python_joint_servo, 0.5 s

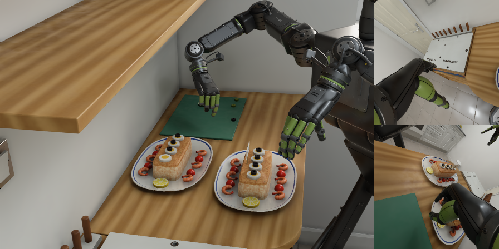R joints 62 108 -83 101 135 -73 -108, 245 -480 115, 7 0 -100, 7 100 1, 18, tips 15 24 125, 15 70 126, 7 44 74, -10 40 66, -22 39 59. L joints 97 52 -67 125 74 -99 68, 430 177 318, 0 0 -100, -100 0 0, 96, tips 15 12 123, 21 -106 124, 4 -106 125, -13 -107 122, -28 -104 102. Torso joints 435. Base. Camera 1171 915 858, -46 -78 -43, -85 52 -4
right.servo_j([1.082, 1.890, -1.445, 1.759, 2.348, -1.274, -1.890])
right.gripper.move(0.018)
right.move_thumb(0.015, 0.024, 0.125)
right.move_index(0.015, 0.070, 0.126)
right.move_middle(0.007, 0.044, 0.074)
right.move_ring(-0.010, 0.040, 0.066)
right.move_little(-0.022, 0.039, 0.059)
left.servo_j([1.686, 0.900, -1.170, 2.180, 1.289, -1.727, 1.193])
left.gripper.move(0.096)
left.move_thumb(0.015, 0.012, 0.123)
left.move_index(0.021, -0.106, 0.124)
left.move_middle(0.004, -0.106, 0.125)
left.move_ring(-0.013, -0.107, 0.122)
left.move_little(-0.028, -0.104, 0.102)
torso.move(0.435)
base.move(0.000, 0.000, 0.000)

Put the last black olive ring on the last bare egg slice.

right.servo_j([1.072, 2.048, -1.618, 1.693, 2.354, -1.394, -2.220])
right.move_index(0.015, 0.069, 0.126)
right.move_middle(0.007, 0.044, 0.073)
right.move_little(-0.021, 0.039, 0.059)
left.servo_j([1.687, 0.899, -1.170, 2.179, 1.290, -1.728, 1.193])
